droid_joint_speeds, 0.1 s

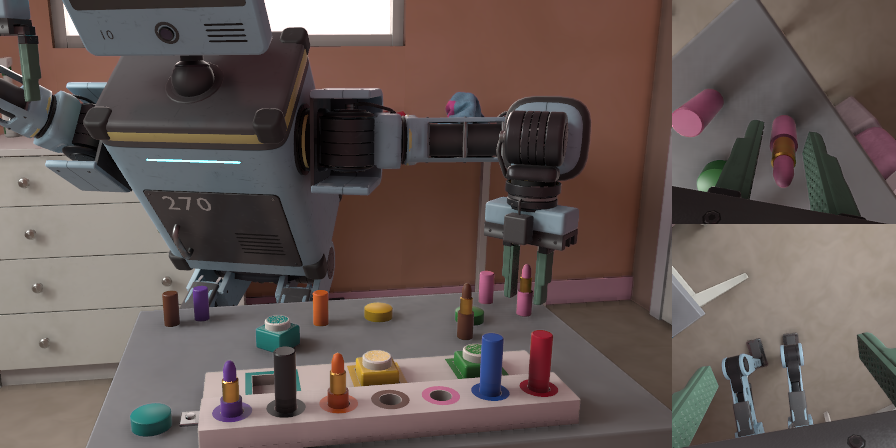R joints 163 35 -78 96 -57 115 -108, 455 -166 302, 0 0 -100, 0 -100 0, 110. L joints 132 105 -84 117 -87 97 -17, 353 547 34, 0 0 -100, 49 87 0, 32. Torso joints 188. Base. Camera 1234 485 346, -94 -22 -25, -22 98 -1

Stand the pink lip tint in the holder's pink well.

[0.00, 0.00, 0.00, 0.00, 0.00, 0.00, 0.00, 0.00, 0.00, 0.00, 0.00, 0.00, 0.00, 0.00, 0.00, 1.00, 0.000, 0.000, 0.000, 0.00]
